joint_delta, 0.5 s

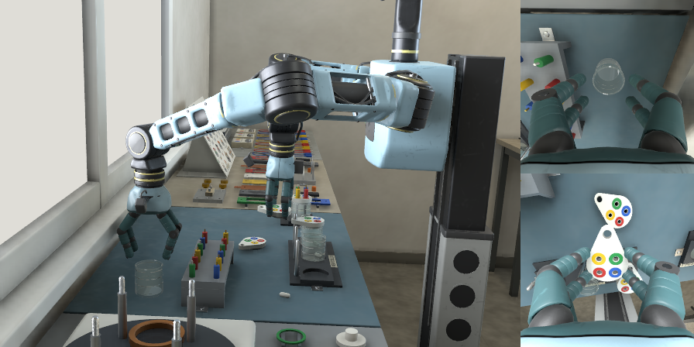R joints 97 7 -107 109 -88 77 13, 326 32 916, 1 -8 -100, -5 -100 7, 42, tips 19 -29 130, 19 29 131, -19 30 131, -19 -30 131. L joints 101 42 -125 71 -72 67 28, 563 317 894, 0 0 -100, 100 8 0, 57, tips 19 37 131, 19 -36 131, -19 -36 131, -19 37 131. Torso joints 713. Base. Camera 227 1422 1313, 10 -97 -22, -99 -11 3

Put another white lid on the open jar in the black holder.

R485346518504503517576485t500510498i500483496m500482496r500518495 L500498500499500500501501t500501500i500500500m500500500r500500500 B500500500
